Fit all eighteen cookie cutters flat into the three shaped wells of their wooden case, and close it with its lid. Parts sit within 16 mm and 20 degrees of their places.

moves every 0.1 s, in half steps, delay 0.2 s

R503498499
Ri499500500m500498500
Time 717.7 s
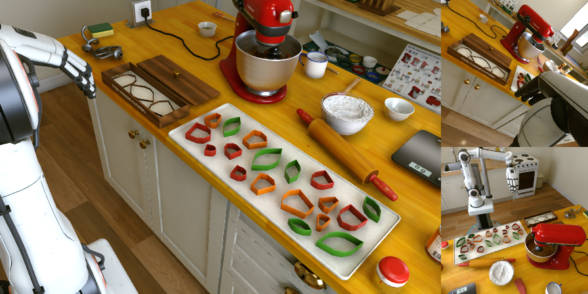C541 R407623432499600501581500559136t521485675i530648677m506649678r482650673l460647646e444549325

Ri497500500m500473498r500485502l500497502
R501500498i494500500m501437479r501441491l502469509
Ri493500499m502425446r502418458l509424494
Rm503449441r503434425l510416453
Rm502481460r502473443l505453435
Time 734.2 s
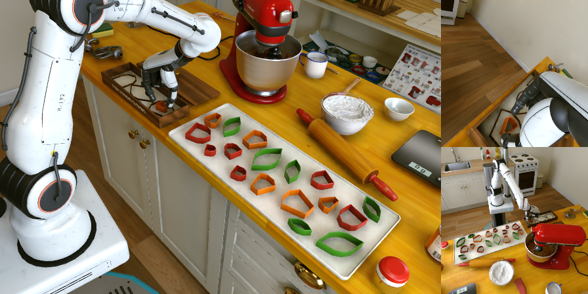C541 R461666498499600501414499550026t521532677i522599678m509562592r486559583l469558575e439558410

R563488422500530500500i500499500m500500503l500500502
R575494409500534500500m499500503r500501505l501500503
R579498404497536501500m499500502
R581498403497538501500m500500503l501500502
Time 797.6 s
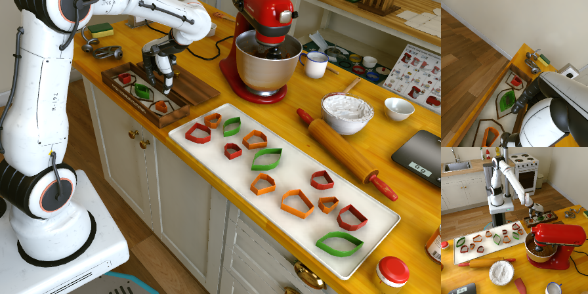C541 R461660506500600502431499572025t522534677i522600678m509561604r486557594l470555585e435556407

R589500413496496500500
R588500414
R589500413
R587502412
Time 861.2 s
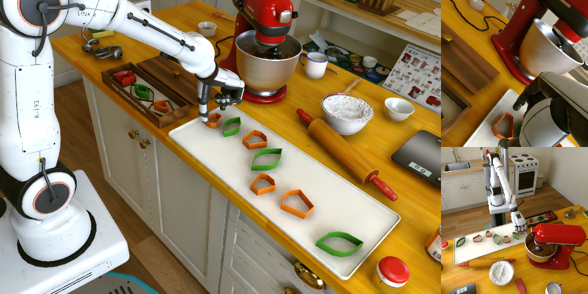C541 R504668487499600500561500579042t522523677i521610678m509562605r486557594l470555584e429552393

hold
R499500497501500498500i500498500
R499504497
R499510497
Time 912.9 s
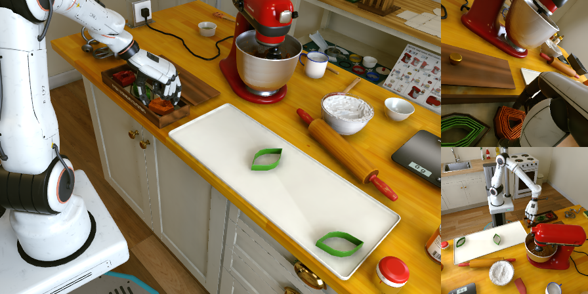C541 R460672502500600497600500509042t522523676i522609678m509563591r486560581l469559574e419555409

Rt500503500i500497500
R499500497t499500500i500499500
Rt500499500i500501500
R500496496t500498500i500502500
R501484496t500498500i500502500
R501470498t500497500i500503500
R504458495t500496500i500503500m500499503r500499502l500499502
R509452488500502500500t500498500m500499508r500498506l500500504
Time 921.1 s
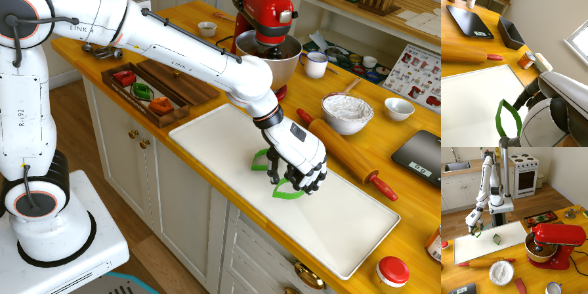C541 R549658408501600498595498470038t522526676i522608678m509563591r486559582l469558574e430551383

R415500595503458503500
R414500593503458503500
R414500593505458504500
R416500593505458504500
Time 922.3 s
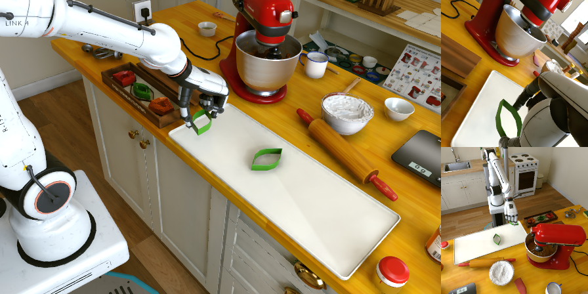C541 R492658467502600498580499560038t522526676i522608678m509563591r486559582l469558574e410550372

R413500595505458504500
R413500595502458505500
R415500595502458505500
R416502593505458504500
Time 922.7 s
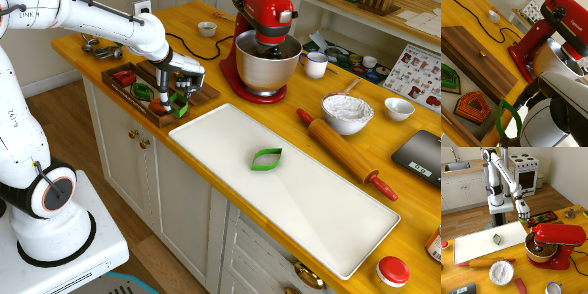C541 R473658488502600498556500583038t522526676i522608678m509563591r486559582l469558574e414549376

R413502595505458504500
R414508591504458506500
R420514587502460505500
R436518569503468503500
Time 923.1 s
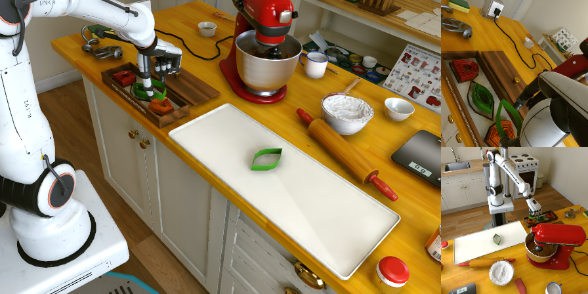C541 R454659508502600498528501596038t522526676i522608678m509563591r486559582l469558574e419550387

R453518548505478504500
R474512526505488504500
R489506513
R497502503
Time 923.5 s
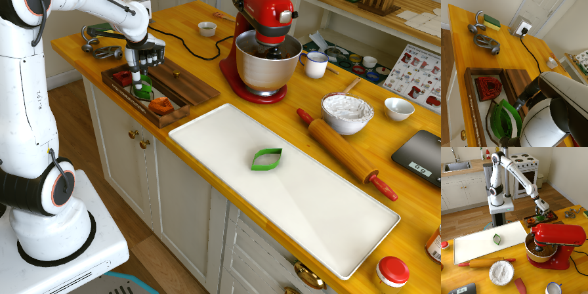C541 R442663521501600498506502600038t522526676i522608678m509563591r486559582l469558574e421552399

hold
hold
R500498500502500501500
hold
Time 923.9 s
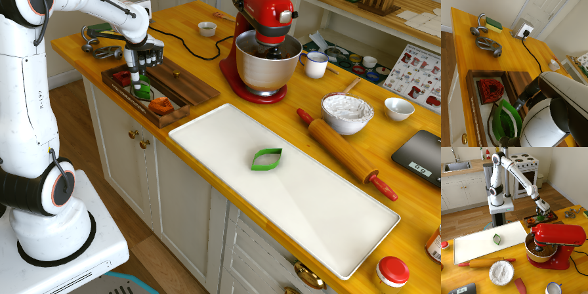C541 R441664522500600499506501600038t522526676i522608678m509563591r486559582l469558574e422552401

hold
R501498496503500499500
R503498497503498499500
R503500499503498499500
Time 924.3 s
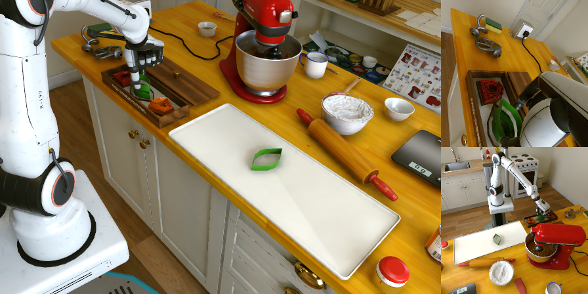C541 R441664522500600500505500600038t522526676i522608678m509563591r486559582l469558574e422552401

R501504498
R499512497
R501518498
R500522496
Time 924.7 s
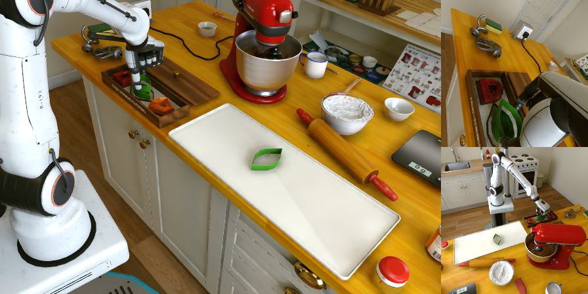C541 R441665522501600502505498600038t522526676i522608678m509563591r486559582l469558574e422552401

R500522496500502500500
R501522496
R501520496
R501512498
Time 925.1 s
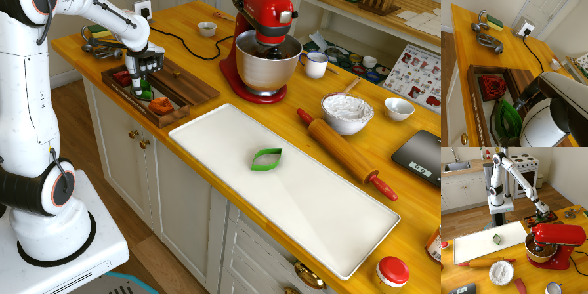C541 R441670522501600501505499600038t522526676i522608678m509563591r486559582l469558574e422553403

R499506497
hold
hold
Rt500505500i500495500r500501499
R499502497t500502500i500498500r500501500
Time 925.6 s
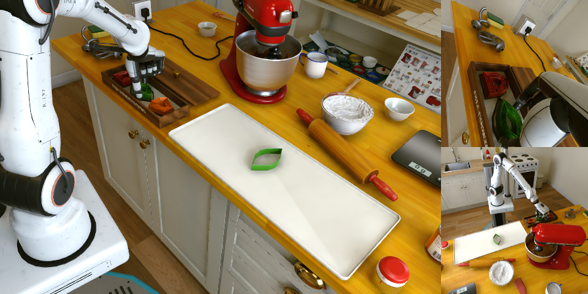C541 R441672522501600501505499600038t521526676i521609678m509563591r486560582l469558574e423554404

R499500497t500499500i500501500r500499500
R499496497t500499500i500501500r500499500
R501484498t500498500i500502500
R501470496t500497500i500502500
R507456494t500493500i500505500m500500502r500500502l500499502
R516450487t500493500i500506500m500499508r500500505
R535460471m500500509r500499505l502497504
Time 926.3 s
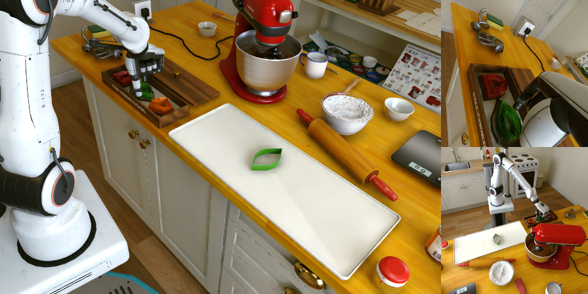C541 R441669522501600501505499600042t521523676i521611678m509563591r486559582l469558574e422553403

R557474454m500500509l502497505
R579488437499502502500m500500506r500500503
R594496426r500500503
R601500420m500500502r500500503l500500502
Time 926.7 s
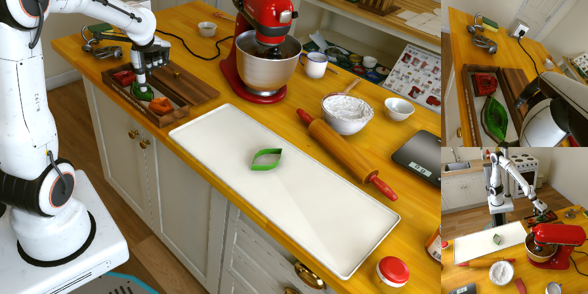C541 R449661516501600502505498600051t521517676i521617678m509562601r486558587l470555579e422551396

R602500418r500500503l500500502
R604500417496502499500r500500503l500500502
R601500420l500501502
R602500418r500499502
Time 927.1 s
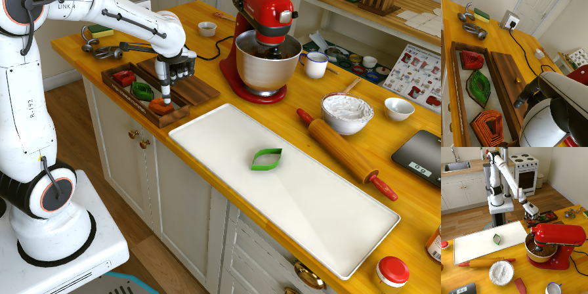C541 R471661500500600502506498600051t521516676i521617678m509562605r486558591l470554582e423550390

R602500418497502501500l500501501
R601502420
R603502418
R603502418
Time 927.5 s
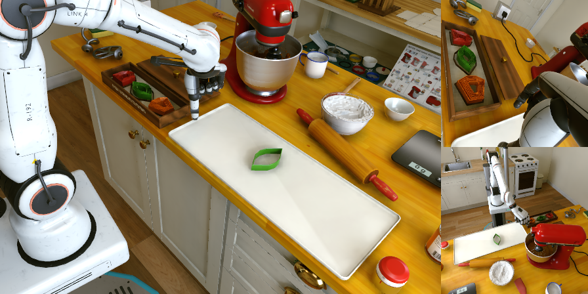C541 R493661483500600502507498600052t521516676i521617678m509562605r486557594l469555584e427551389

R602502418496502499500
R602504418
R599506419
R598516423
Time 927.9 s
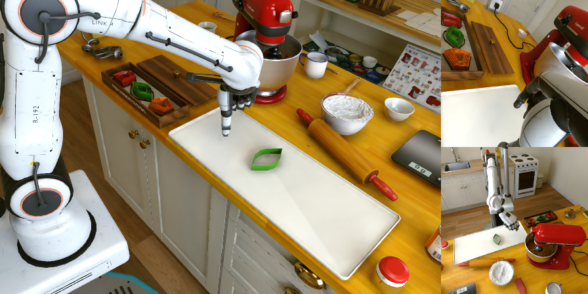C541 R516661466500600502508498600052t521516676i521617678m509562605r486557594l469555584e437553389

R589524428
R566528447498502499500
R543528463
R520520482
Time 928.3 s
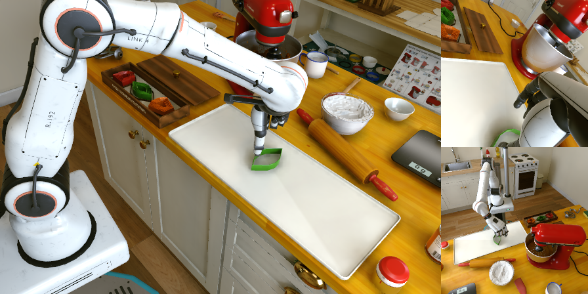C541 R537664450500600501508499600052t521516676i521617678m509562605r486557594l469555584e451557389

R505510493
R498500499
R498498499498500499500
hold
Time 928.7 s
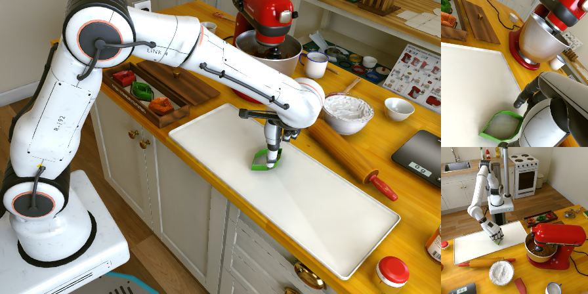C541 R543668445500600501509499600052t521516676i521617678m509562605r486557594l469555584e456560389

hold
R497498501
R497498503501500498500
R497500501
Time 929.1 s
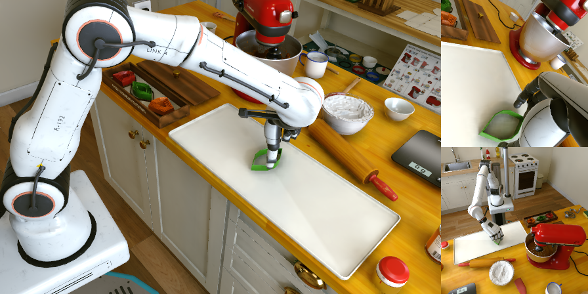C541 R543668445500600500509500600052t521516676i521617678m509562605r486557594l469555584e456560389

R498504499
R498510499
R498514499
R498516499
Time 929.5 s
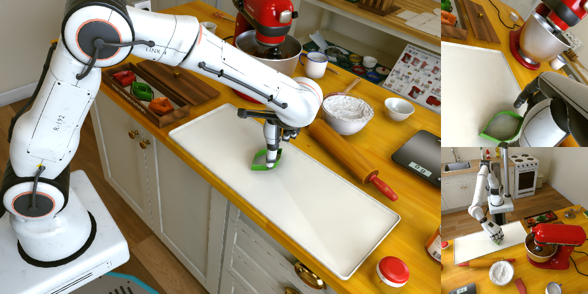C541 R543669446501600500509500600052t521516676i521617678m509562605r486557594l469555584e456560389

R496516499
R496512499
R498506499
hold
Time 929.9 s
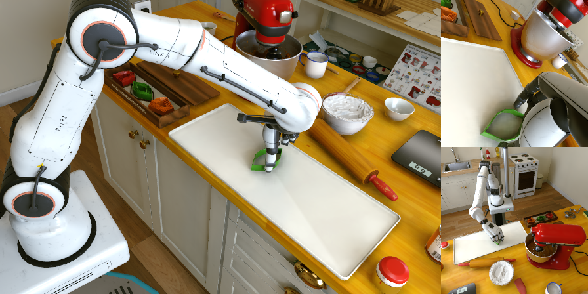C541 R543672446500600500509500600052t521516676i521617678m509562605r486557594l469555584e458561389

hold
hold
Rt500506500i500495500
hold
Rt500505500i500495500
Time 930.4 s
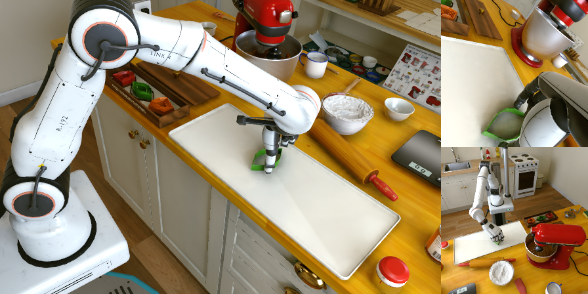C541 R543673446501600500509500600051t521516676i521617678m509562605r486557594l469555584e458561389

Rt500499500i500499500
Rt500503500i500497500m500500499r500500499
Rt501506500i501494500m500500495r500500496l501501496
R499496497
R499492497t500507500i500493500m500500495r500500496l501501496
R498480499m500500496r500500496l501501497
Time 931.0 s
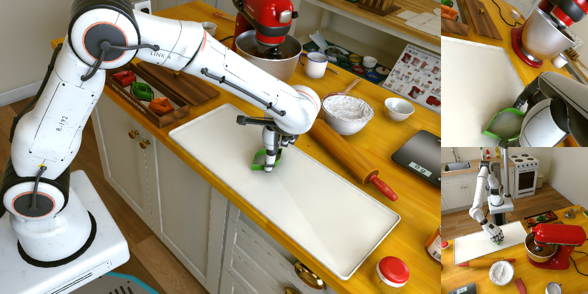C541 R543673446501600500509500600044t521521677i521612678m509562603r486557592l470556583e458561389

R497462501t500507499m500500496r500500496l501501497
R489450506500504500500i501493499m500500496r500501496l500501497
R476446516500510500500m500500496r500501496l500501497
R454454534500520500500
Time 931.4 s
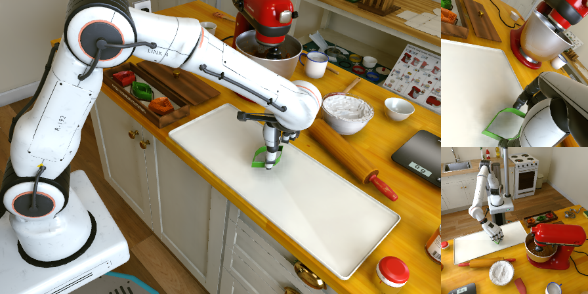C541 R543669446501600500509500600043t521522677i521611678m509562597r486557587l470557578e456560389

R433466551500528500500m500501497r499501498l500501498
R417480564500534500500
R410490570498538499500r499502498
R414496565498534499500
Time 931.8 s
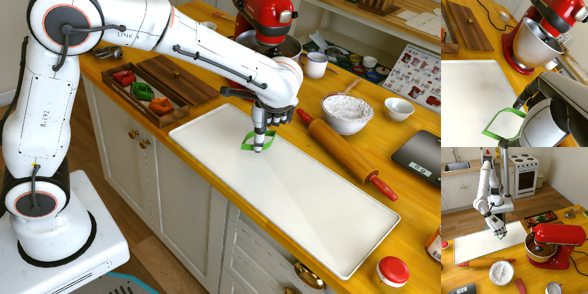C541 R534660453500600500523500597044t521521676i521611678m509562593r486558583l470558575e443554388

R427496553501528498500
R443498542503524499500
R445498541502522501500
R448498538500520500500
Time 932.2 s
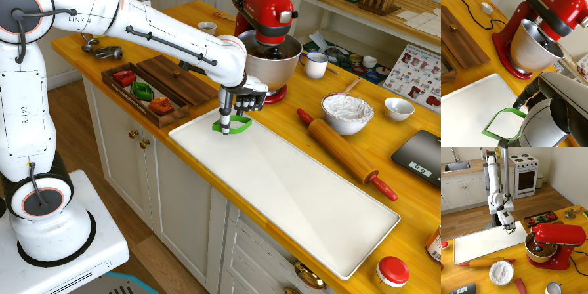C541 R516659466501600499548500588044t522521676i521611678m509563591r485560581l469559574e426550385

R452498535500520500500
R454498534500518500500
R457498532500518500500
R454498534502518501500
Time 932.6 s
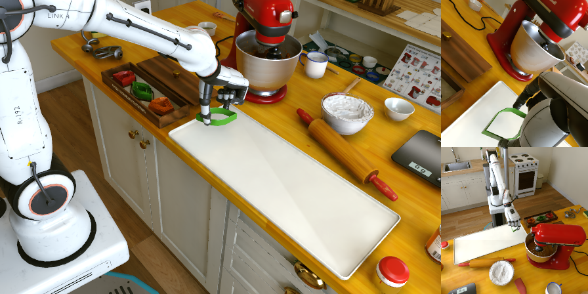C541 R504659474501600499562500579044t522521676i521611678m509563591r485560581l469559574e420550383

R454498535502518501500
R451498537500520500500
R452498535500520500500
R448498539500522500500
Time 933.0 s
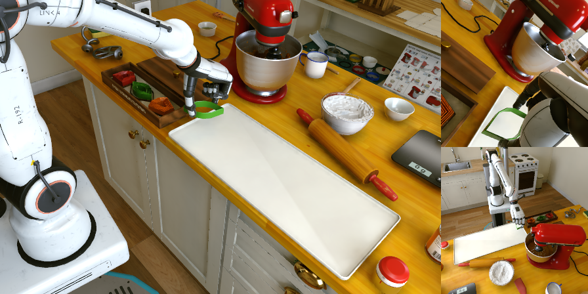C541 R494659482501600500572500570044t522521676i521611678m509563591r485560581l469559574e418550382

R435500550500528500500
R423500560500534500500
R413500567500538500500
R407500573499540502500
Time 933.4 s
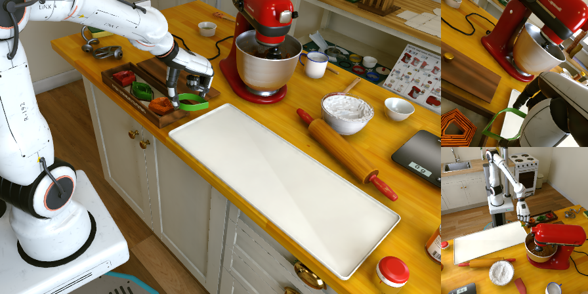C541 R482659491501600500583499555044t521521676i521611678m509563591r485560581l469559574e419550385

R403504576499540502500
R402508573499540502500
R409514567499538502500
R415518563499534502500
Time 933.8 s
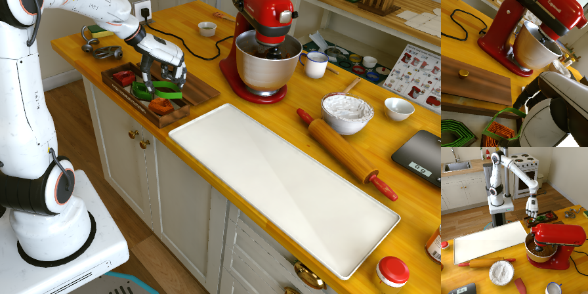C541 R462659507501600500596499528044t521522676i521611678m509563591r485560581l469559574e419552400

R437522546499524504500
R458520529500516504500
R482514512500508504500
R494506504
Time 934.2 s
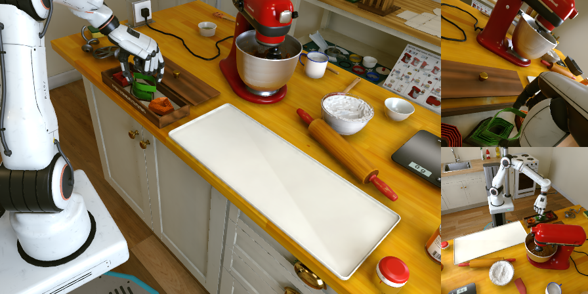C541 R444662520502600500600498503044t521521676i521611678m509563591r485560581l469559574e414559419

R501502498501500503500
R501498498
hold
R499498497500500500500
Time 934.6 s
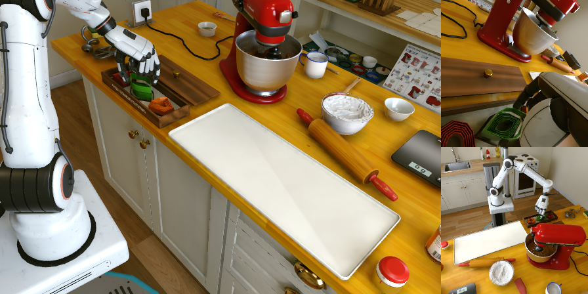C541 R441664522500600500600500499044t521521676i521611678m509563591r485560581l469559574e413561423

hold
R501498498
R503498499499498502500
R503498499499496502500
R503500499499498502500
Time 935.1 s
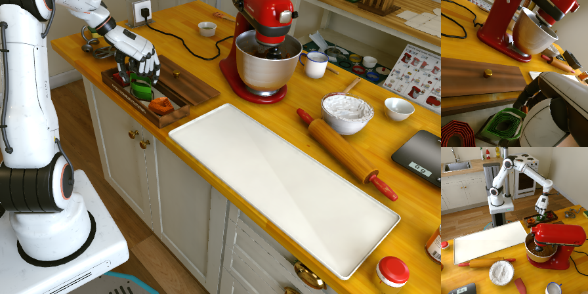C541 R441664522500600500600500499044t521521676i521611678m509563591r485560581l469559574e413561423

R501502498
R501508498
R500514496
R500520496
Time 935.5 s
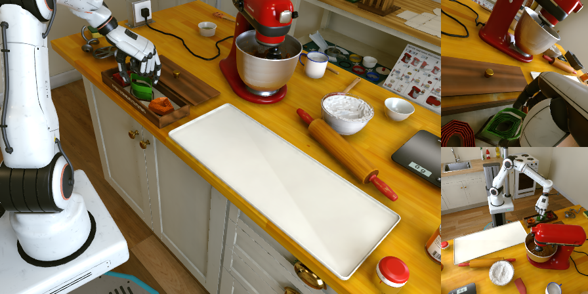C541 R441665522499600499600501500044t521521676i521611678m509563591r485560581l469559574e414561423

R500522496
R500520496
R500518496
R501512498t499507500
